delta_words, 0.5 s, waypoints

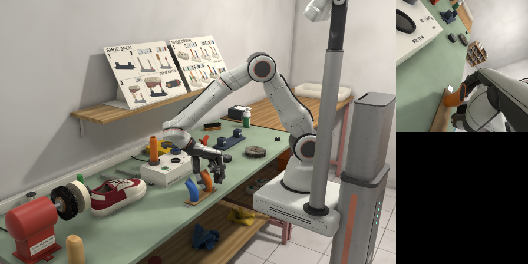R 57 710 1413, 26 93 -24, 73 -3 68, 60, tips 21 26 176, 34 107 178, 9 107 178, -14 57 94, -30 55 85. Base. Camera 762, 0 32 95, 100 0 0

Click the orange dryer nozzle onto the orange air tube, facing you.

R left 14 down 15 away 9 ccw 1 open 1t500500500i500499500m500500500r500500501l500500500
